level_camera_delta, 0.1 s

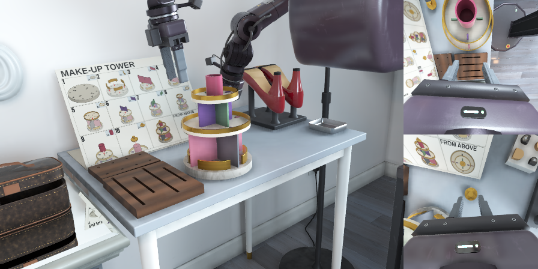R 32 301 1081, -31 92 24, 61 0 79, 36. L -65 129 824, 13 99 8, 47 0 -88, 56. Base. Camera 389, -2 32 95, 100 6 0

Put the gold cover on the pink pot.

R488511505500498501500 L480515485503459496500 B500500500
